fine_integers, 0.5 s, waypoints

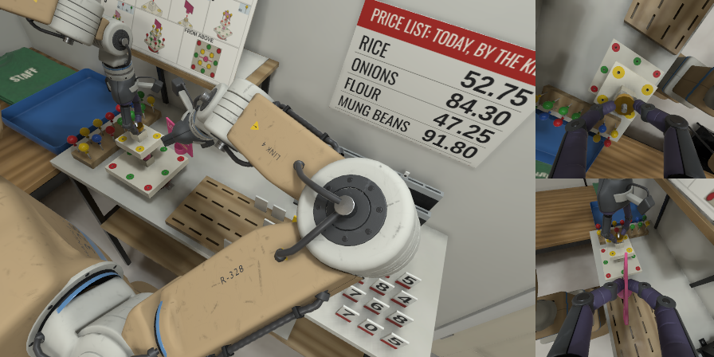R 369 -51 1161, 21 66 -72, 95 -30 0, 0, tips 0 -7 145, 0 8 146. L 403 133 1068, 0 0 -100, -84 -55 0, 23, tips 0 20 146, 0 -20 147. Base. Camera 31 -406 1617, 59 23 -77, 50 -86 12
36915,-5132,116126,-20639,-15130,-8380,0,0,-677,14528,0,834,14569,40344,13336,106805,-27601,14954,-45,2328,0,1964,14598,0,-2024,14675,0,0,0

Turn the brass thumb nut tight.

36914,-5172,116129,-20639,-15128,-8377,42,0,424,14012,0,-863,13717,40328,13365,106800,-26795,16341,-6,868,0,269,13899,0,481,13576,-2,13,1
